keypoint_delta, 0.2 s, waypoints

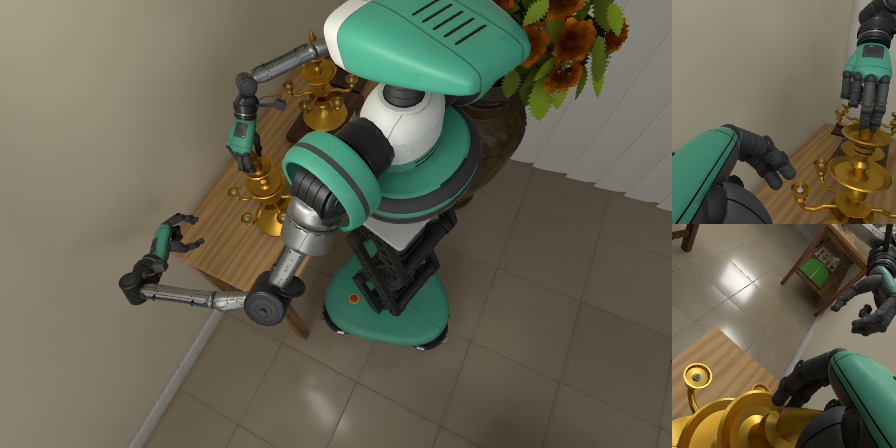R -323 962 693, 0 100 1, -34 1 -94, 37, tips 15 21 124, 24 73 125, 6 73 125, -10 40 66, -21 40 59. L -468 967 476, 56 67 48, 35 34 -87, 43, tips 15 -17 124, 24 -76 126, 7 -75 126, -10 -40 66, -21 -39 60. Base. Camera 2022, -8 89 44, 100 9 0

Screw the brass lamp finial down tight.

R501500500479500497521499499t500500500i500499500m500500500r500500500l500499501 L500500500501502495498499503t500500500i500500500r500500500l500500500 B500500500
